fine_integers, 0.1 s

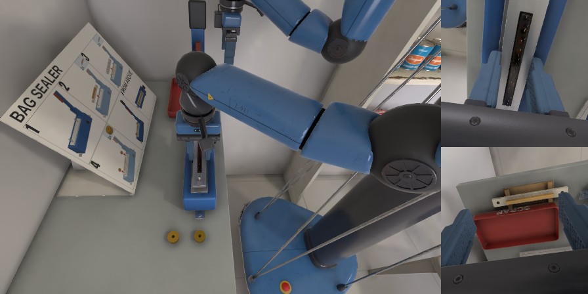R 339 -409 200, 1 0 -100, 0 100 0, 94. L 431 -86 91, 0 0 -100, 100 -1 0, 31. Base. Camera 423 259 518, -8 -65 -76, -100 7 5
33922,-40892,19982,27,31356,-42,9400,43108,-8595,9105,-22335,-22083,-33,3121,0,0,0

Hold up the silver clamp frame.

33925,-40911,19973,28,31355,-39,9400,43090,-8621,9076,-22346,-22113,-3,0,6,-13,-2
